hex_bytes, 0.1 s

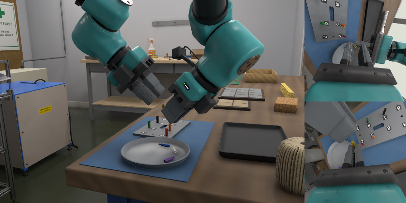R 40 156 565, -61 73 31, 61 19 77, 5. L 0 116 596, 68 73 -8, 66 -66 -37, 22. Camera 224, 0 22 98, 100 2 0

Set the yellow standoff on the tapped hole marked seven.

800800800800800800FFF809800815800800800CF4
